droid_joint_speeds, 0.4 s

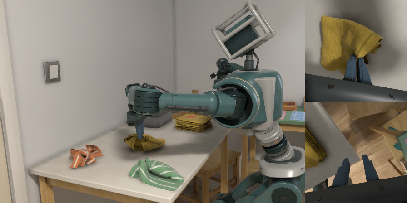R joints 112 106 -86 130 -78 113 -134, 242 -429 914, -1 0 -100, -34 -94 0, 29. L joints 101 48 -99 104 -77 79 55, 456 171 848, 0 -18 -98, -1 98 -18, 4. Torso joints 250. Base. Camera -171 1264 1237, 45 -87 -19, -89 -45 -4

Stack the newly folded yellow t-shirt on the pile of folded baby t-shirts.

[0.00, 0.00, 0.00, 0.00, 0.00, 0.00, 0.00, 0.74, 0.03, -0.05, 0.02, -0.02, 0.02, 0.05, 0.04, 1.00, 0.000, 0.000, 0.000, 0.000]
